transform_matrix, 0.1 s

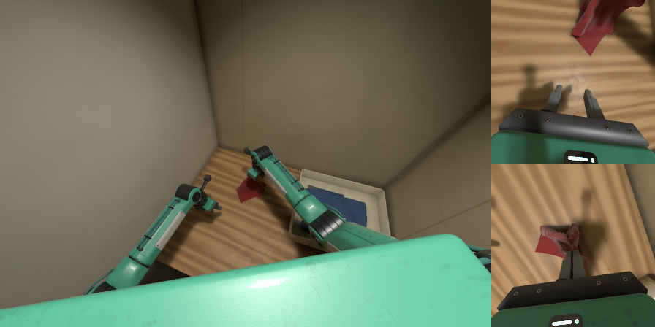R 649 -142 109, 14 7 -99, 66 -75 4, 2. L 532 72 96, 17 -38 -91, -71 -68 15, 44. Base. Head -9 52. Camera 130 -11 905, 61 -9 -79, -15 -99 0
right matrix: 0.736 0.662 0.141 0.649 0.660 -0.748 0.067 -0.142 0.150 0.044 -0.988 0.109; gripper: 0.002
left matrix: 0.679 -0.715 0.168 0.532 -0.624 -0.682 -0.382 0.072 0.388 0.154 -0.909 0.096; gripper: 0.044
base: 0.000 0.000 0.000
head: -0.151 0.902

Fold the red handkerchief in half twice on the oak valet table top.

right matrix: 0.785 0.593 0.180 0.663 0.586 -0.805 0.092 -0.138 0.199 0.033 -0.979 0.098; gripper: 0.004
head: -0.149 0.905
